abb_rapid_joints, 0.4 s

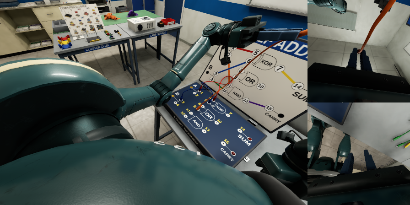R joints 96 39 -104 122 -76 91 -131, 303 -155 155, -28 -17 -94, 53 -85 -1, 30. L joints 55 6 -9 71 115 -82 123, 542 27 433, -14 -96 26, 99 -14 2, 11. Torso joints 411. Base. Head 45 50. Camera 84 55 535, 46 45 -77, 70 -71 0
T_ROB_R: MoveAbsJ [96.4,38.9,-104.1,121.5,-76.0,91.2,-131.3], vmax, fine, tool0;
T_ROB_R: g_MoveTo 29.5;
T_ROB_L: MoveAbsJ [54.9,5.6,-8.7,70.9,115.3,-81.8,122.8], vmax, fine, tool0;
T_ROB_L: g_MoveTo 10.6;
Set_torso [411.2];
Set_base [0.0,0.0,0.0];
Set_head [44.8,49.9];

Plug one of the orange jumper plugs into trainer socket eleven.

T_ROB_R: MoveAbsJ [96.4,38.9,-104.1,121.6,-76.0,91.1,-131.2], vmax, fine, tool0;
T_ROB_L: g_MoveTo 0.0;
Set_base [-0.6,-0.1,0.0];
Set_head [44.7,49.9];
